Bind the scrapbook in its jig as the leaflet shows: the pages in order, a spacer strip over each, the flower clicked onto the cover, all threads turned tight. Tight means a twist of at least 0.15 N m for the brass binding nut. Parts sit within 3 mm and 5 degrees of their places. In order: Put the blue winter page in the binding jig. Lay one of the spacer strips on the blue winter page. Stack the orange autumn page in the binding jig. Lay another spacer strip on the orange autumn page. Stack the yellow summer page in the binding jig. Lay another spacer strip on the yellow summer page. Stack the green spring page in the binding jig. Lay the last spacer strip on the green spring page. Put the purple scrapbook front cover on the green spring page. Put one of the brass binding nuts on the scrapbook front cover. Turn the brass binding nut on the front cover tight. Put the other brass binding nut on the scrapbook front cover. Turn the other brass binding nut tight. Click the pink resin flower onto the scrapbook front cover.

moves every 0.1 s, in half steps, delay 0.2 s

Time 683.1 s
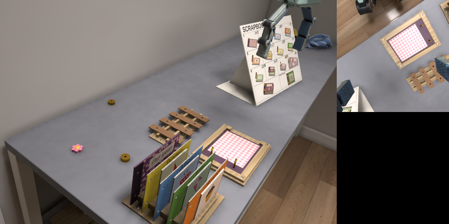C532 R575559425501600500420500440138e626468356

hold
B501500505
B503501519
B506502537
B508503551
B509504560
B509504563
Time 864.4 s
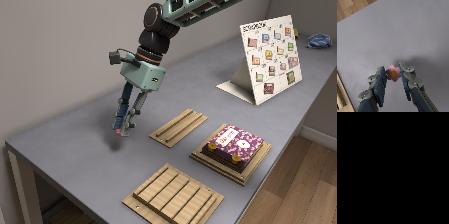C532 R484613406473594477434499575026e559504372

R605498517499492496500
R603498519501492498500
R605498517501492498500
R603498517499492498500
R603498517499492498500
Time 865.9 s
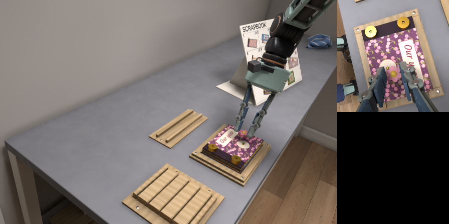C532 R567613418480594472419500559026e594481381

hold
hold
hold
R491504487500502500500
R482510474500504500500
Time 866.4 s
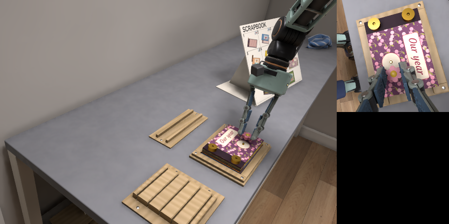C532 R569615418481594471418501558026e594482383

R484508475
R492504483500502500500
R496506493
R499508498
R500510500
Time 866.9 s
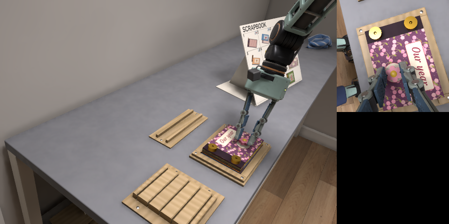C532 R566617414481594472420501560026e594481381

R500508500
R500508500
R500512500
hold
hold
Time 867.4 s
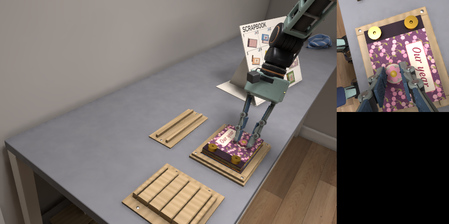C532 R566618414480594472420501560026e593482382

R500508500
R500504500
R500500500
R500496500
R500494500
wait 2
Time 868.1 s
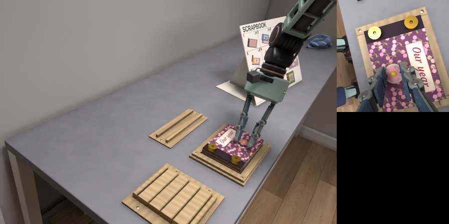C532 R566618414480594472420501560026e593482382

hold
R500502500
R500504500
hold
R500502500500500500516
hold
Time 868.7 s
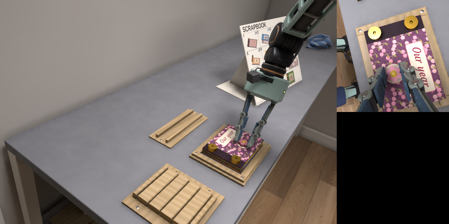C532 R566618414480594472420501560026e593482382

hold
hold
hold
hold
R500472500
R500442500500500500521
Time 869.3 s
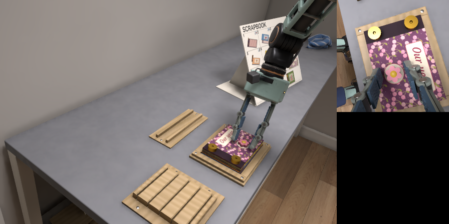C532 R566618414480594472420501560042e593482382

R501420498
R500410500500500500536
R498406499
R498418499
R500452500
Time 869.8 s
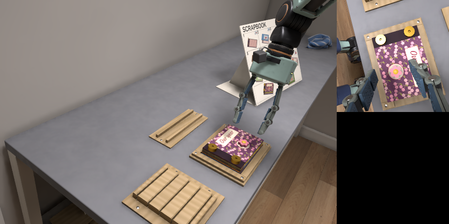C532 R566599414480594473420500560074e603474370

hold
hold
R500500500
hold
R500500500
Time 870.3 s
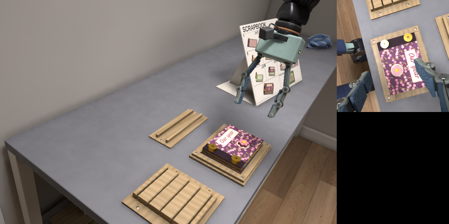C532 R566591414480594472420501560080e606472367

hold
hold
hold
hold
hold
